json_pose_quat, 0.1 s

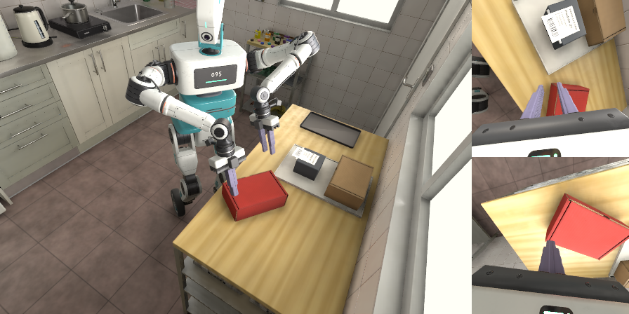R 620 -103 139, 37 10 -92, -24 97 1, 0. L 461 137 147, 32 16 -93, 89 27 36, 35. Base. Camera 1180 -423 932, -64 35 -69, 41 91 8
{"right": {"position": [0.620, -0.103, 0.139], "rotation": [0.192, -0.120, 0.974, 0.030], "gripper": 0.000}, "left": {"position": [0.461, 0.137, 0.147], "rotation": [0.085, 0.582, 0.792, 0.163], "gripper": 0.035}, "base": [0.000, 0.000, 0.000]}

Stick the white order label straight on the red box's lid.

{"right": {"position": [0.622, -0.089, 0.142], "rotation": [0.224, -0.188, 0.955, 0.051]}, "left": {"position": [0.457, 0.195, 0.153], "rotation": [0.129, 0.495, 0.822, 0.251]}}
